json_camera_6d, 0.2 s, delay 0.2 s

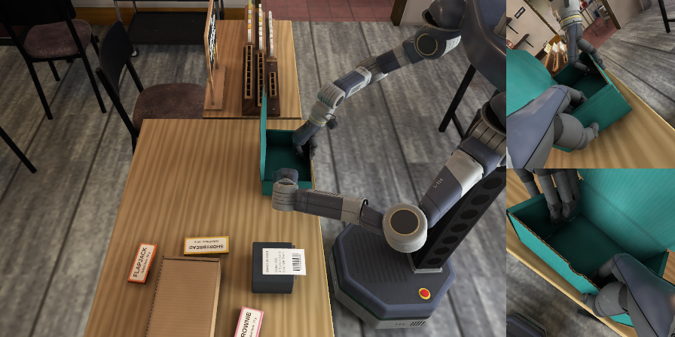R 193 -39 1374, 25 75 61, -96 26 7, 0, tips 17 41 124, 21 54 126, 5 52 124, -13 48 122, -28 50 109. L 115 73 1257, 2 48 88, -12 87 -47, 18, tips 17 -44 121, 21 -76 125, 4 -76 125, -13 -75 121, -27 -83 109. Base. Camera 1843, 0 -65 -76
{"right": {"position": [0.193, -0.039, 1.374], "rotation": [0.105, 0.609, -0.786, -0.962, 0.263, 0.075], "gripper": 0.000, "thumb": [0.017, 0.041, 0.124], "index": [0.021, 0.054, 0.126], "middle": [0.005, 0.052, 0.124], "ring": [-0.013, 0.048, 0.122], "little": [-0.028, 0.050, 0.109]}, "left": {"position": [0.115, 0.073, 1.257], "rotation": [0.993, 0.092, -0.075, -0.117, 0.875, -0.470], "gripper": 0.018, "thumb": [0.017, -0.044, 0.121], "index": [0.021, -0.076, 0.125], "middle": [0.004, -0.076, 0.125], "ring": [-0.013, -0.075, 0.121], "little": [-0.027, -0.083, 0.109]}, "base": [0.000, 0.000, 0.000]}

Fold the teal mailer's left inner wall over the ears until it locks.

{"right": {"position": [0.193, -0.039, 1.375], "rotation": [0.103, 0.610, -0.786, -0.960, 0.268, 0.082], "gripper": 0.000, "thumb": [0.021, 0.079, 0.102], "index": [0.019, 0.026, 0.111], "middle": [0.005, 0.043, 0.120], "ring": [-0.012, 0.045, 0.121], "little": [-0.028, 0.049, 0.109]}, "left": {"position": [0.115, 0.071, 1.262], "rotation": [0.993, 0.090, -0.071, -0.115, 0.785, -0.609], "gripper": 0.003, "thumb": [0.017, -0.059, 0.113], "index": [0.021, -0.062, 0.122], "middle": [0.004, -0.070, 0.124], "ring": [-0.013, -0.072, 0.121], "little": [-0.027, -0.082, 0.109]}, "base": [0.000, 0.000, 0.000]}
